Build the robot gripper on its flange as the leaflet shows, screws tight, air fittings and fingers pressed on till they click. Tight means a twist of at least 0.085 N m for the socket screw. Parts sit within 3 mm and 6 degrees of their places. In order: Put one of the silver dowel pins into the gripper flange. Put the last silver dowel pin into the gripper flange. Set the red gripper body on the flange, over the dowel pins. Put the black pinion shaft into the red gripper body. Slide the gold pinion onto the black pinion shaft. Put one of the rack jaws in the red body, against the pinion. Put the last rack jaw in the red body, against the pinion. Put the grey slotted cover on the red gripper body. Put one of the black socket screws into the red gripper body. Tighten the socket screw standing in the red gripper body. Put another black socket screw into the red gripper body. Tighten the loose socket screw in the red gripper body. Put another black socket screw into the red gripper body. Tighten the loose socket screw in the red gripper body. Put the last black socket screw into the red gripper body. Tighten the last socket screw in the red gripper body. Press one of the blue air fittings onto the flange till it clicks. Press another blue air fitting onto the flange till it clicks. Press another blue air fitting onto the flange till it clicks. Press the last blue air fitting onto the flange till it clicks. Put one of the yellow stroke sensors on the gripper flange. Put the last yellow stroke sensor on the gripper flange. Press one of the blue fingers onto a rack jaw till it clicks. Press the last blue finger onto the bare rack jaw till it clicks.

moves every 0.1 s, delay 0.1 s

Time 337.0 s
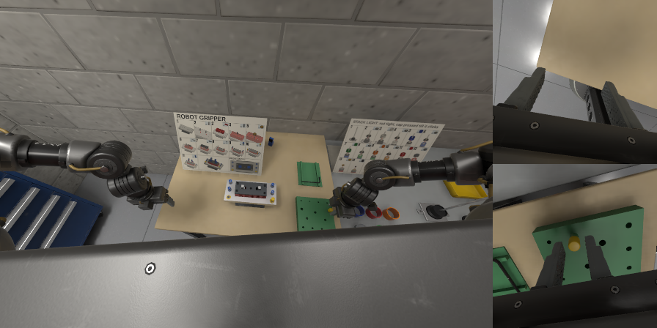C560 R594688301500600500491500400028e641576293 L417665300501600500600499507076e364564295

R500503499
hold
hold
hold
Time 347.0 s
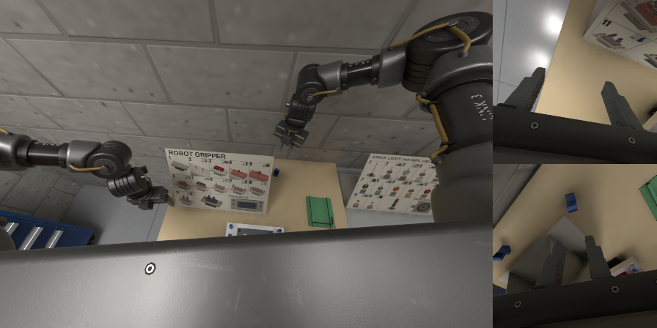C560 R539646348493599490582500442028e591543331 L417665299501600499600499507076e364564293

hold
hold
hold
hold
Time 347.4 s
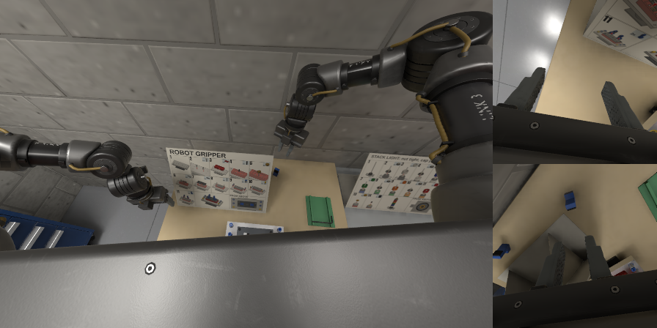C559 R539645350493599491582500442028e591543334 L417665300500600500600499507076e364564296

hold
hold
hold
hold
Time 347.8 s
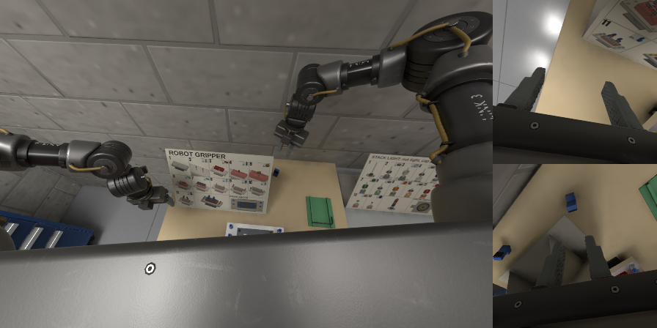C559 R539645349493599490582500442028e591543334 L417665300501600500600499507076e364564296

hold
R500501501500500500512
R500500500
hold
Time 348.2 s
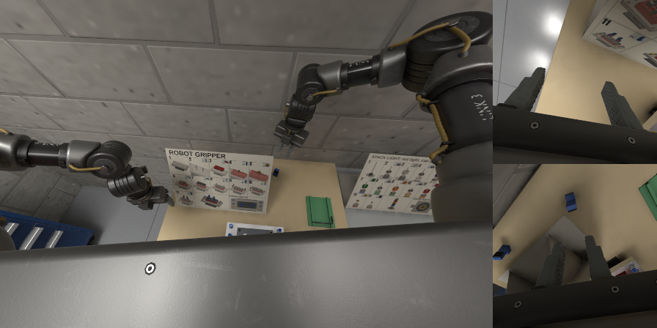C560 R539646349493599490582500442032e591543333 L417665300501600500600499507076e364564295

hold
R500504500
R500512501500499500500
R500527502500498500500
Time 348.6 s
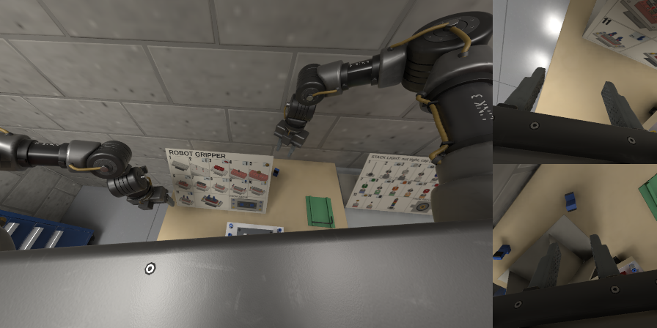C559 R539646349493599491582500442040e591544334 L417665300501600500600499507076e364564296

R500544503500497500500
R501558504500497500500
R501564505500496500500
R501562504e480543500
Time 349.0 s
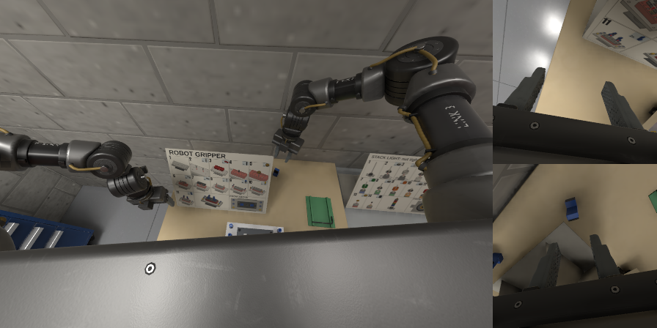C560 R539664351493599490584500445040e586559335 L417665300501600500600499507076e364564296

R501555503500498500500e483539497
R500544502501499500500e490537494
R500537500501499500500e493534493
R500530500
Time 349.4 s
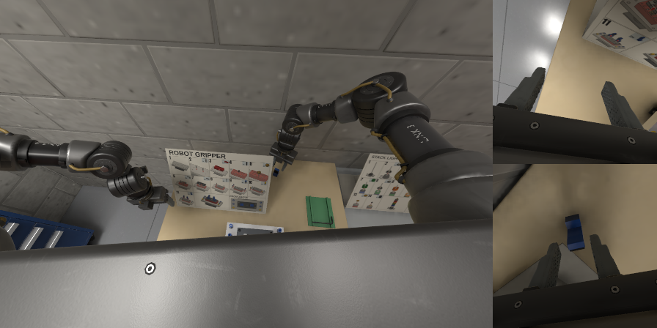C560 R539685352494599489585500448040e580574333 L417665300501600500600499507076e364564295

R500527500
R500522500
R500518500
R500512500
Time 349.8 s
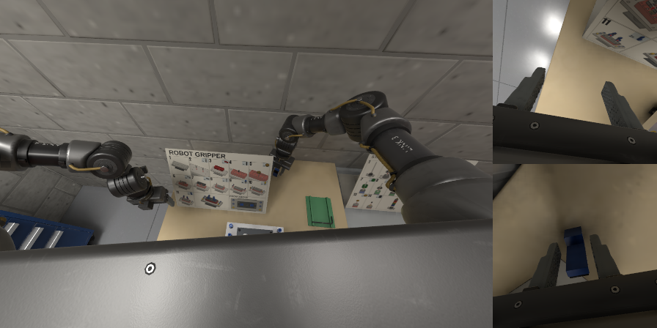C560 R539695352494599489586500448040e577582331 L417665300501600500600499507076e364564296

R500506500
hold
hold
R500500499500500500460
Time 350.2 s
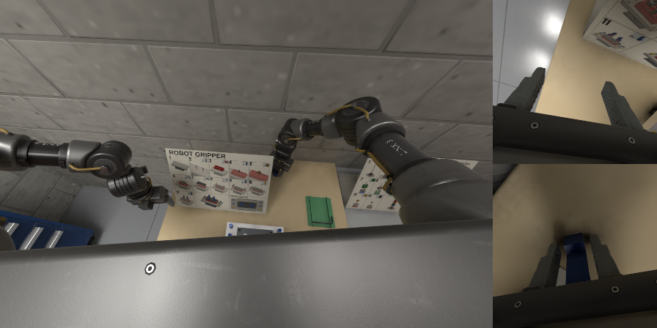C560 R539697352494599490585500448040e576583331 L417665300501600500600499507076e364564296

hold
hold
hold
hold
hold
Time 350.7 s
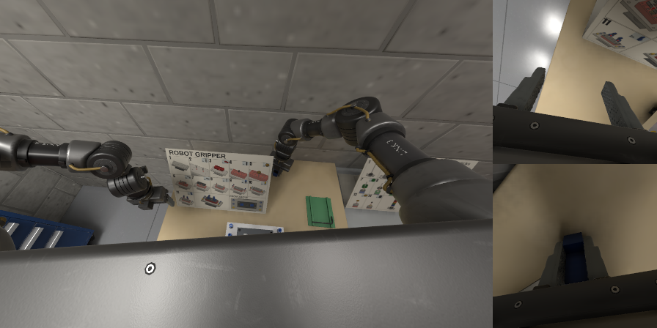C560 R539697351494599490585500448023e576583331 L417665300501600500600499507076e364564296

R500499500
R500493500
R500484500
R500467498
R499453495
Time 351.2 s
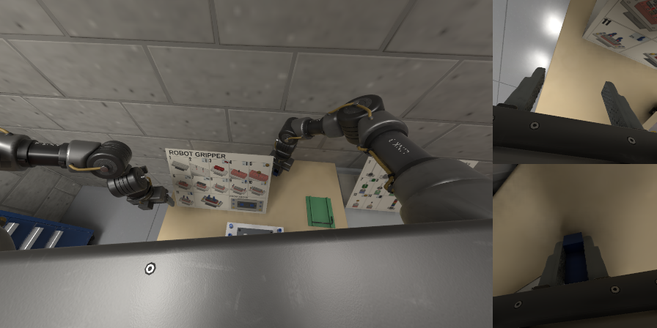C560 R539695351494599490585500448024e577581331 L417665300501600500600499507076e364564295

R500441493
R500438491e521454505
R499435491e519452503
R499437491e514454502
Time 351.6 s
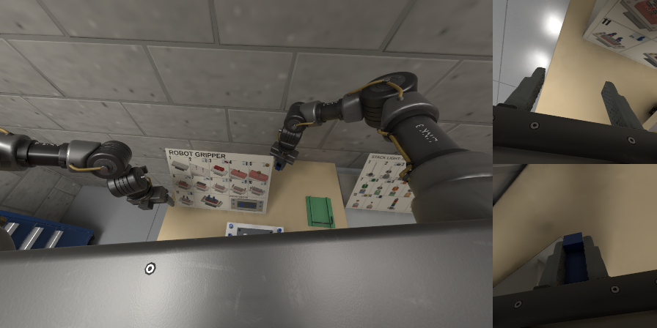C560 R539671349494599490585500448024e588561334 L417665300501600500600499507076e364564296

R499443492
R499452493
R499466495
R500479497
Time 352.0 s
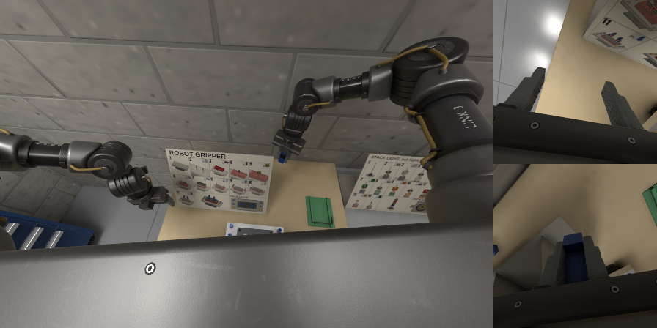C560 R539650346494599490585500448024e592549334 L417666300501600500600499507076e364564296

R500490499
R500496500
R500499500
hold
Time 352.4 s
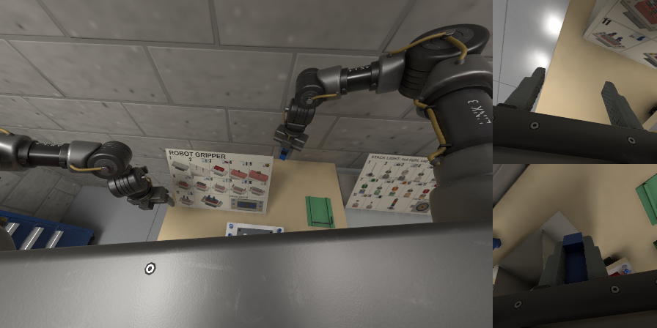C560 R539647345494599490585500448024e592547333 L417666300501600500600499507076e364564295

hold
B497500500
B488500500
B474500500
B460500500
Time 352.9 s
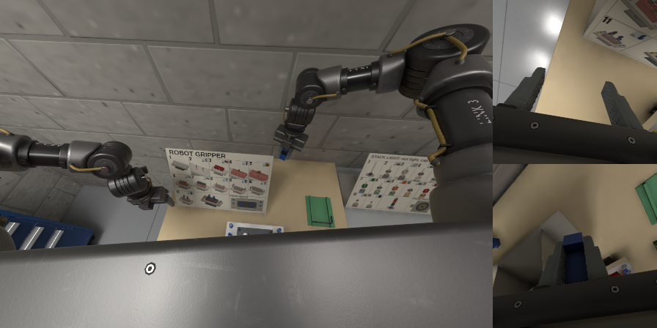C560 R539647345494599489585500448024e593547332 L417666299501600500600499507076e364564294

B449500500
B442500499
B438500499
B439500500
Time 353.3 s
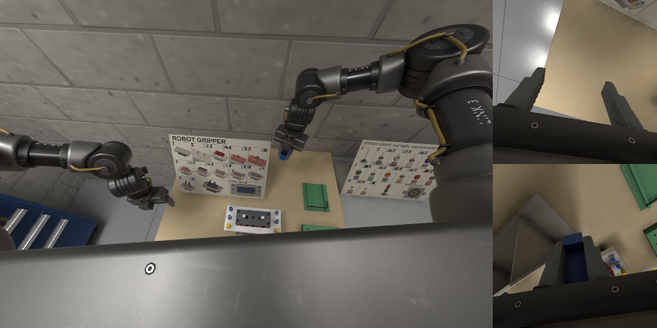C559 R539646346494599490586500448024e593547331 L417665300501600500600499507076e364564293

B444500500
B454500500
B466500500
B480500500
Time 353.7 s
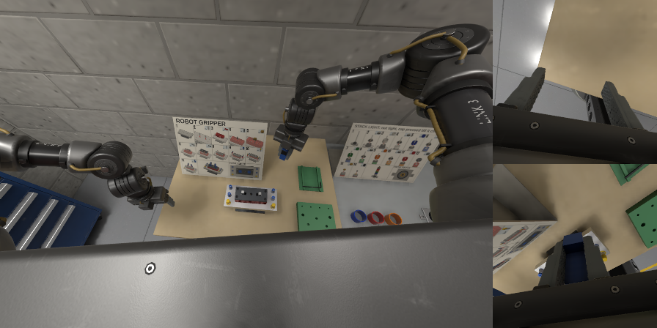C559 R539646346494599490585500448024e593547333 L417665300501600500600499507076e364564295

hold
hold
hold
hold
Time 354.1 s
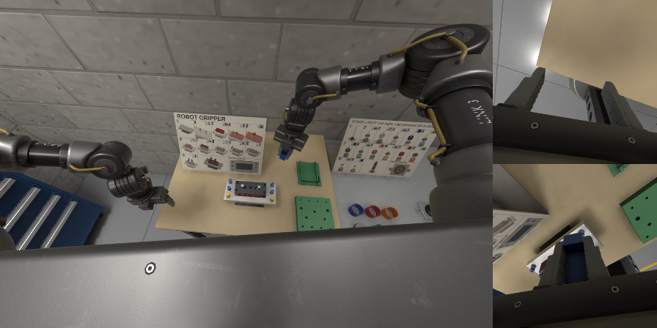C560 R539647345494599490585500448024e593547333 L417666300501600500600499507076e364564295

hold
hold
hold
hold
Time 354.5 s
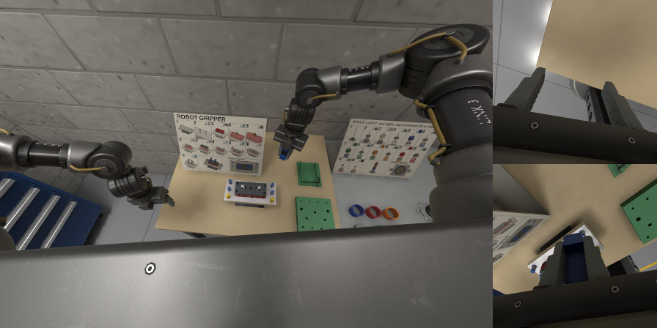C559 R539646346494599490586500448024e592547334 L417665300501600500600499507076e364564296

hold
hold
hold
R497501495500505500500
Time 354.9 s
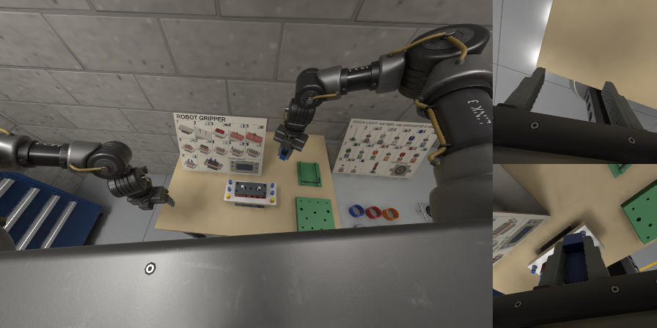C560 R539647345494599489585500448024e593547333 L417666300501600500600499507076e364564295

R492503491501511500500
R484507484501521499500
R477510477501530499500
R472512471500536499500
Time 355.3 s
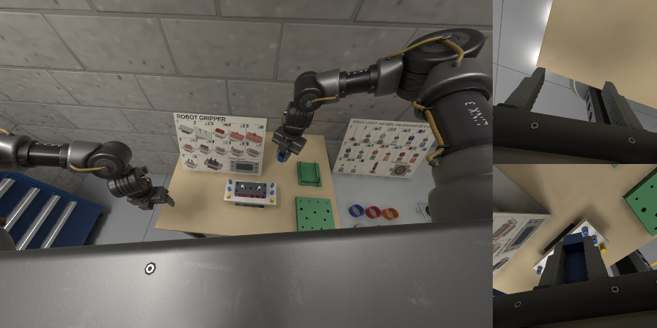C560 R535648341493599492574500432024e591551334 L417665300500600500600500507076e364564295

R471512468500539500500
R470512469500539501500e481521503
R471512470500538501500e477520503
R474511474500534501500e477517503
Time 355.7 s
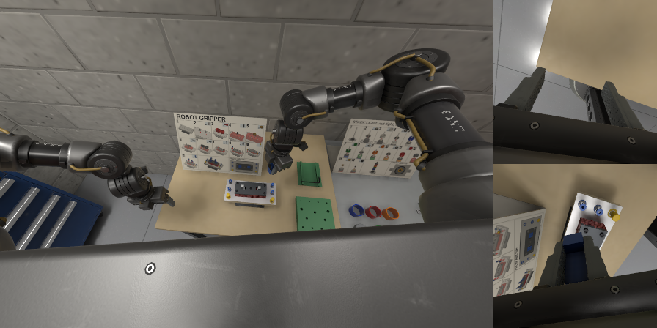C560 R523654329490599497530500405024e584560335 L417666300501600500600499507076e364564296

R479509477500529501500e480516502
R485506484500521501500e486511501
R491504490500514501500
R495502495
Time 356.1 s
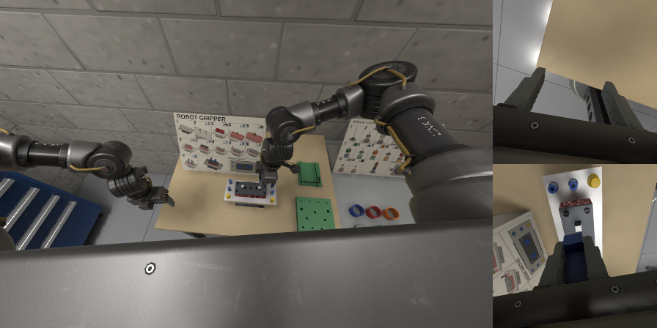C560 R516657321488599501495500400024e578564335 L417666300501600500600499507076e364564296

R499501498
hold
hold
R500506500
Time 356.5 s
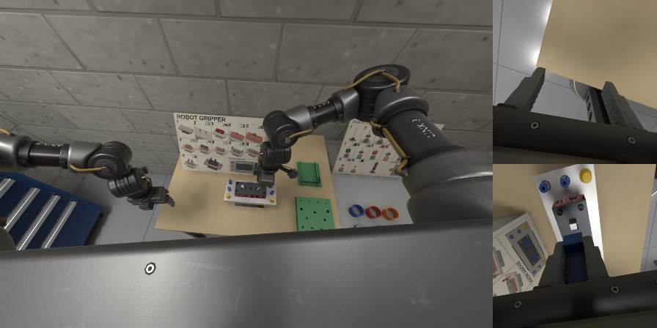C560 R515657321488599501492500400024e577565335 L417666300501600500600499507076e364564295

R500512500
R500518501
R500521501
R500520500
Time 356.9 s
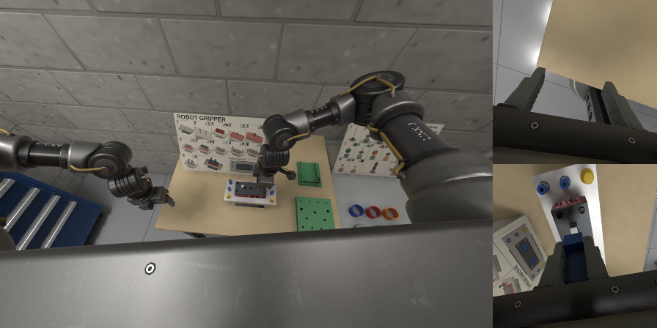C560 R515664321488599501492500400024e577570335 L417666300501600500600499507076e364564296

R500517500
R500512500
R500508500
R500504500
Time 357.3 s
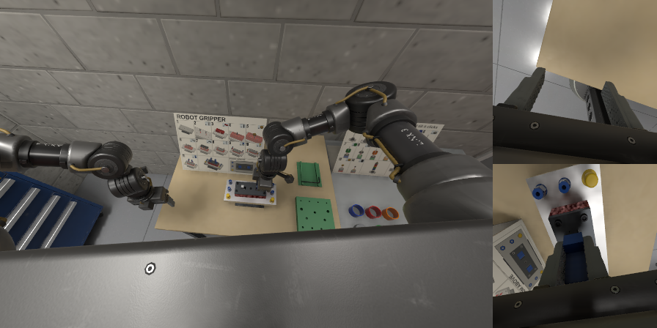C560 R515669321488599501492500400024e577574334 L417666300501600500600499507076e364564296

hold
hold
hold
R500503500
R500506500
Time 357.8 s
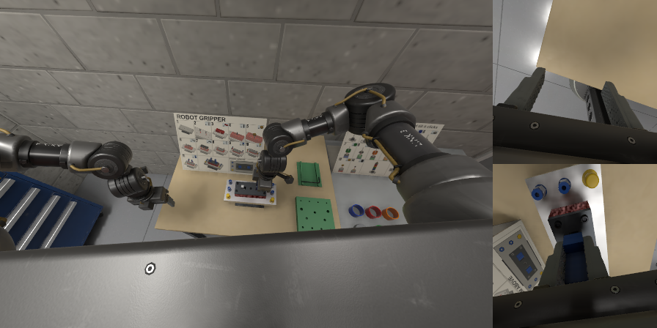C560 R515670321488599501492500400024e577575333 L417666300501600500600499507076e364564296

R501508499
R500508499
R500508500
R500507500
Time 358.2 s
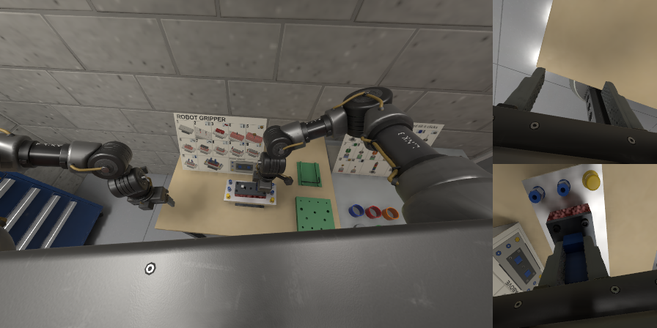C560 R515673321488599501492500400024e577577333 L417666300501600500600499507076e364564296

R500508500500501500500
R500509500
hold
hold
R500506500
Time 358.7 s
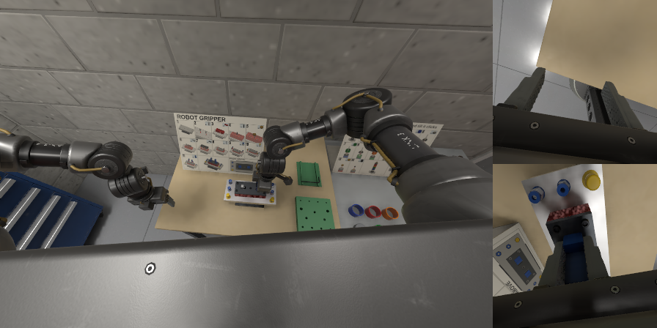C559 R515673322488599501491500400024e577577333 L417666300500600500600499507076e364565296

R501502500e499498501
R500498500
R500495500
hold
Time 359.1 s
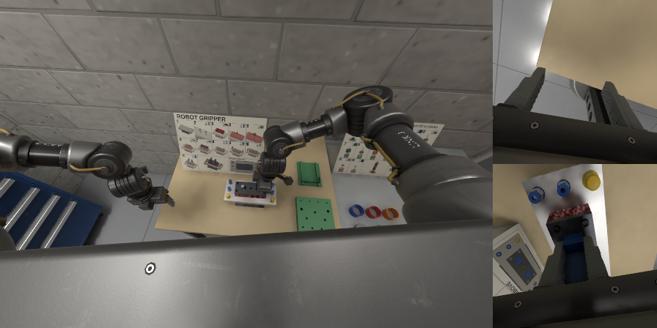C560 R515672321488599501491500400024e576576333 L417666300501600500600499507076e364564295

hold
R500496500500500500516 L500500499500500500464
L500500499
hold
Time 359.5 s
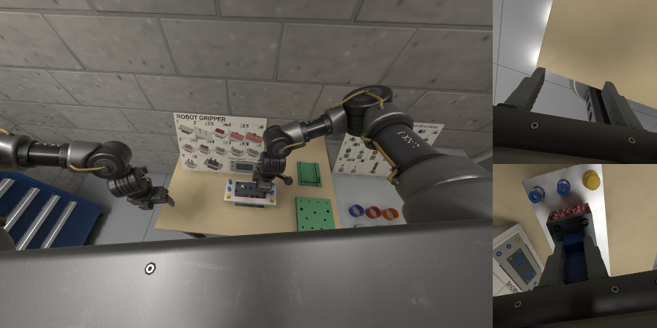C560 R514671321488599501491500400038e576575333 L417666300501600500600499507063e364564295

hold
hold
hold
R501499499 L501499501500499500500
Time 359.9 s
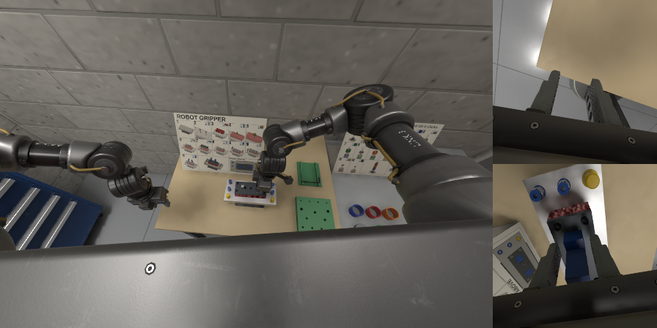C560 R515671321488599501491500400040e576575333 L417666300501600500600499507040e364564295

R501491499 L505496504500494500500
R500480500 L511492510500488500500
R500462500 L521485519500476500500
R502449500500499500500 L529479528500466500500
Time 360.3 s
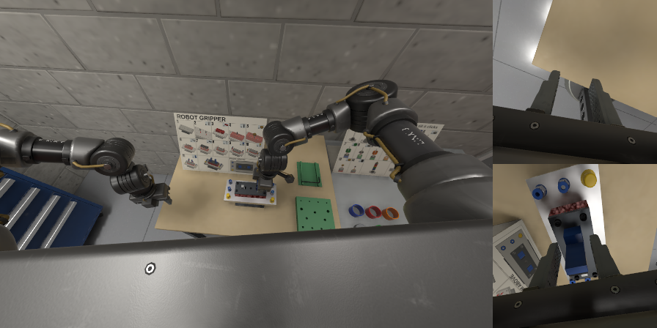C560 R515666321488599501491500400040e577573334 L420664302501600500598499517040e366564298

R509446498501495500500e508456506 L535474533500459501500
R520455494501489499500e514460502 L536473534500457501500
R538474487502479498500e530474497 L537472535500455501500
R555492482503469497500e544489491 L538472535500455500500
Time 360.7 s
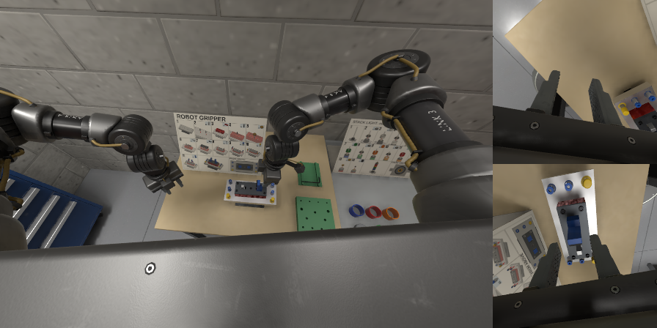C560 R522647319489599501505502400040e583556335 L435653317500600500570500572040e381556312

R564508480503464497500 L538473534500455500500
R566514480502463496500 L538472534500456500500e536477521
R566517479502463496500 L538473535500456500500e541469520
R565518479502462496500 L537473535500456500500e540472517
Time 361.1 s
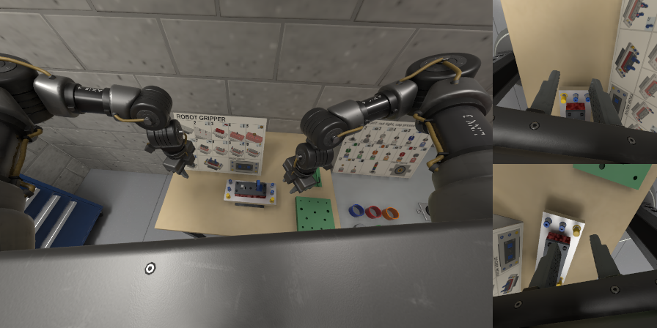C560 R544650312492600501546504412040e599557331 L447643328500600500524500597040e391551318

R565518478502462497500 L536473534500455500500e542474514
R564517479502463497500 L536472533500457500500e540475511
R564517479501463496500 L533475531501460500500e538478509
R560517480501464496500 L528480525500466500500e534482506
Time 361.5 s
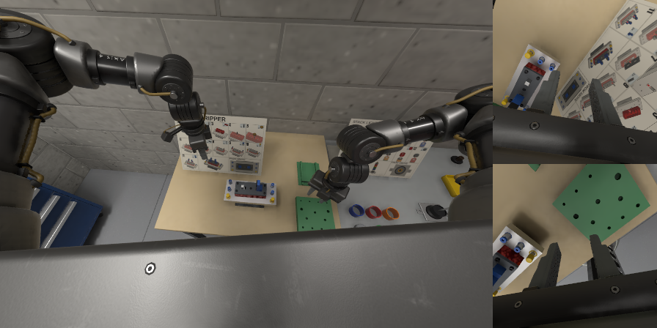C560 R569657304496600501584504446040e624562316 L462632342500600500465500594040e408539324

R551515484500470497500 L519486518500476500500e524484503
R539514487500477498500 L511491512500485500500e516492502
R523512493500486499500 L505496506e506498501
R509510497500493499500
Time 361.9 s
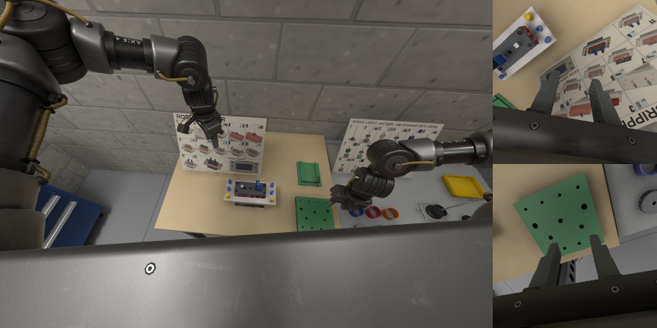C559 R589664297500600500598500482040e642564295 L469627349500600500438500579040e418533326

R501507500
L499500500
hold
hold
